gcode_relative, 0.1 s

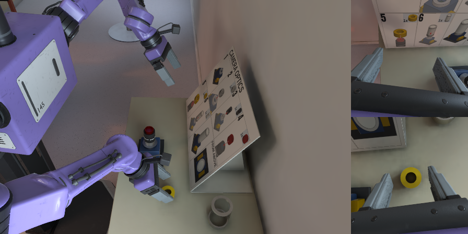R 490 -141 46, 54 14 -83, 24 -97 0, 66. L 458 216 194, 53 -4 -85, -8 -100 0, 94. Camera 554 -558 749, -8 71 -70, 99 13 3

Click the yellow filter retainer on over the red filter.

T1 G91 G1 X0.2 Y-0.4 Z-5.4
